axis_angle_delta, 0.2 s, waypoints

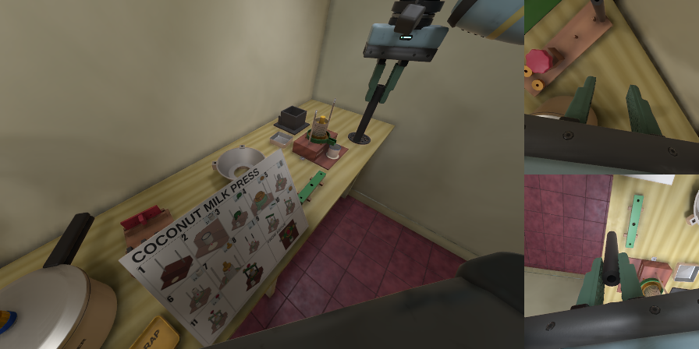R 527 -351 419, 0 0 -100, 54 84 0, 18. L 462 622 235, 2 19 -98, 97 -25 -3, 39. Base. Head -12 45. Camera 186 -17 570, 69 -15 -71, -21 -98 0

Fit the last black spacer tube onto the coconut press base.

right position: 0.0 0.0 0.0; gripper: 0.9
left position: -0.9 6.0 -1.6; rotation: 0.39 -0.31 0.87 4.6
base: 0.0 0.0 0.0
head: 0.1 0.0
